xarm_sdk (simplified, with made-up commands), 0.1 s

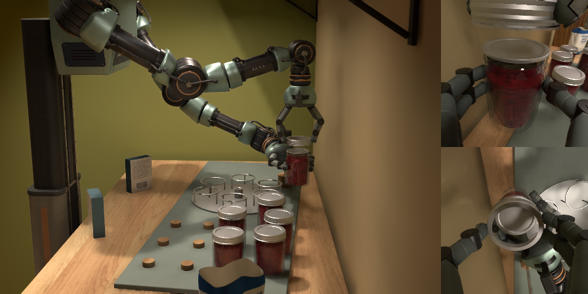R 636 -93 237, 0 -1 -100, -100 4 0, 64, tips 0 -41 145, 12 40 147, -12 40 146. L 632 -94 154, 41 -91 -11, -91 -41 0, 61, tips 0 39 145, 12 -39 147, -12 -40 147. Base. Camera 541 -1708 587, -8 97 -23, 100 8 -1
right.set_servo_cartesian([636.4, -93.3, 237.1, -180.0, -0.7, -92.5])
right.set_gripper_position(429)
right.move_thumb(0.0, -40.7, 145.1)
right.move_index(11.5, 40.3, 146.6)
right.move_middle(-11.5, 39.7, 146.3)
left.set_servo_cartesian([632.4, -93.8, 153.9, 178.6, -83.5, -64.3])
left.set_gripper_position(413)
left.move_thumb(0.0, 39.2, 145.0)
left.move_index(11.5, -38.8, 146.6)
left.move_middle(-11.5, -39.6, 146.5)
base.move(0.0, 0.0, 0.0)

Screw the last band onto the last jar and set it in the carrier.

right.set_servo_cartesian([636.0, -93.9, 232.9, -180.0, -0.6, -92.5])
right.set_gripper_position(329)
right.move_thumb(0.0, -12.4, 138.3)
right.move_index(11.5, 17.5, 142.6)
right.move_middle(-11.5, 15.9, 142.3)
left.set_servo_cartesian([632.6, -93.7, 154.1, 178.8, -83.5, -64.5])
left.set_gripper_position(314)
left.move_thumb(0.0, 3.0, 133.3)
left.move_index(11.5, -9.0, 138.8)
left.move_middle(-11.5, -8.7, 139.6)
base.move(0.0, -0.1, 0.0)
